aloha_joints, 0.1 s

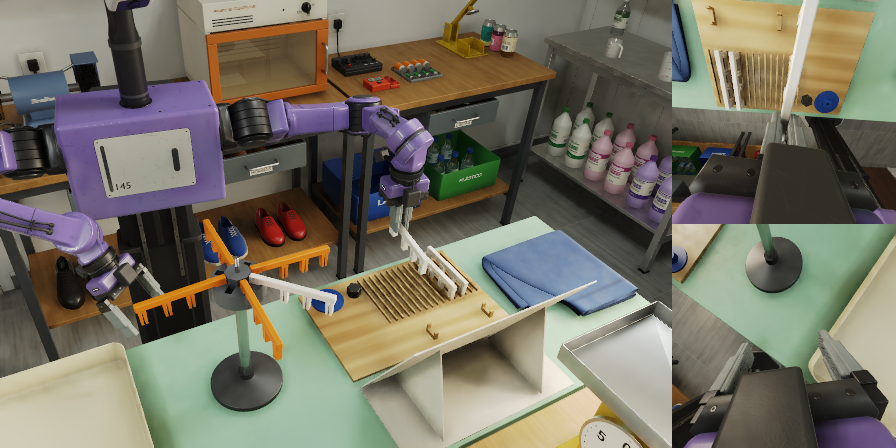R joints 125 46 45 140 50 41 -136, 391 -61 130, 35 44 -83, 78 -62 -1, 94. L joints 134 96 63 107 -38 -137 64, 394 501 234, -1 0 -100, 2 -100 0, 11. Torso joints 824. Base. Camera 1311 -13 1006, -74 29 -60, 34 94 3
[2.332, 1.680, 1.096, 1.866, -0.661, -2.387, 1.125, 0.12, 2.181, 0.802, 0.784, 2.446, 0.876, 0.709, -2.367, 1.00, 0.824, 0.000, 0.000, 0.000]

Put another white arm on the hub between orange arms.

[2.358, 1.439, 1.131, 1.695, -0.494, -2.434, 1.097, 0.00, 2.181, 0.803, 0.783, 2.446, 0.878, 0.708, -2.369, 1.00, 0.824, 0.000, 0.000, 0.000]
